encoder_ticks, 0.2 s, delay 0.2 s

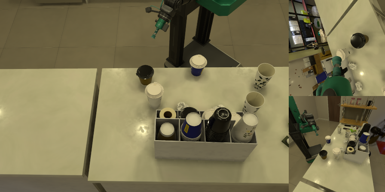R joints 84 107 53 75 0 -55 -108, 126 -730 307, 8 -79 -61, -37 55 -75, 40. Torso joints 649. Camera 826 -1383 1337, -40 33 -85, 69 72 -5
3004,3265,53,75,2048,1424,819,40,649

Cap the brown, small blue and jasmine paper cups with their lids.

3004,3265,52,74,2047,1431,818,40,649
